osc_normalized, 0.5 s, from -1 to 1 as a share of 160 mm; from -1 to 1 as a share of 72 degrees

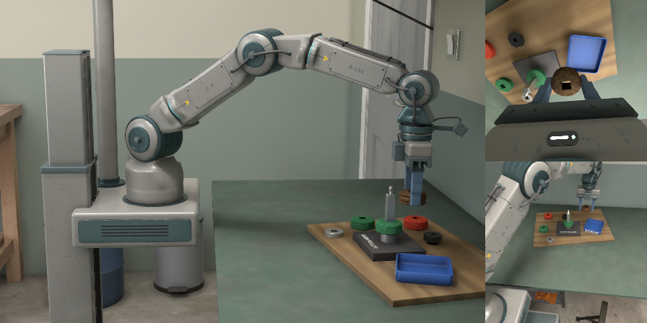R 619 -353 165, 0 1 -100, -9 -100 0, 54. Base. Camera 193 -1747 549, 5 98 -22, 100 -5 0

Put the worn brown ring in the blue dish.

[0.065, -0.328, -0.481, -0.002, -0.001, -0.120, 0.10, 0.000, 0.000, 0.000]
